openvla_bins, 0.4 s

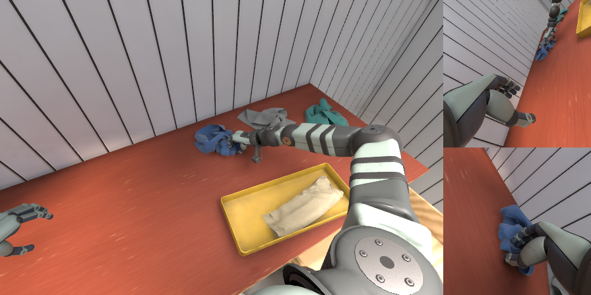R 54 6 858, -20 52 83, -79 -58 17, 22, tips 12 21 105, 18 56 106, 3 56 106, -10 57 102. L -403 184 466, 10 35 93, -29 90 -31, 55, tips 12 -5 104, 17 -73 105, 4 -73 105, -10 -73 102. Base. Head -28 50. Camera 1530, 0 -64 -77

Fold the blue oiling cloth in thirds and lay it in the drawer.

128 128 128 128 128 128 15 128 133 128 128 123 128 128 123 128 128 124 128 128 128 128 128 128 128 175 128 128 128 128 128 128 128 128 128 128 128 128 128 128 128 128 128
